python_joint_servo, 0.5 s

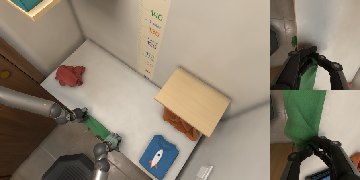R joints 15 17 -37 78 -19 -60 44, 561 -137 38, 37 0 -93, 91 21 36, 0, tips 0 -4 142, 23 2 144, 0 12 148, -23 1 144. L joints 67 21 -123 77 -32 -30 -38, 558 135 38, 37 -1 -93, 93 1 37, 0, tips 0 5 142, 23 -3 144, 0 -13 147, -23 -3 144. Torso joints 936. Base. Camera 558 -280 1176, 28 21 -94, 62 -78 1
right.servo_j([0.260, 0.301, -0.645, 1.358, -0.337, -1.051, 0.775])
right.gripper.move(0.000)
right.move_thumb(0.000, -0.004, 0.142)
right.move_index(0.023, 0.002, 0.144)
right.move_middle(0.000, 0.012, 0.148)
right.move_ring(-0.023, 0.001, 0.144)
left.servo_j([1.174, 0.374, -2.140, 1.346, -0.550, -0.524, -0.661])
left.gripper.move(0.000)
left.move_thumb(0.000, 0.005, 0.142)
left.move_index(0.023, -0.003, 0.144)
left.move_middle(0.000, -0.013, 0.147)
left.move_ring(-0.023, -0.003, 0.144)
torso.move(0.936)
base.move(0.000, 0.000, 0.000)

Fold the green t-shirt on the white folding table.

right.servo_j([0.393, 0.241, -0.667, 1.146, -0.291, -0.943, 0.720])
right.move_thumb(0.000, 0.002, 0.139)
right.move_index(0.023, 0.003, 0.144)
right.move_middle(0.000, 0.002, 0.144)
left.servo_j([1.160, 0.299, -2.127, 1.135, -0.505, -0.434, -0.737])
left.move_thumb(0.000, -0.002, 0.139)
left.move_middle(0.000, -0.002, 0.143)
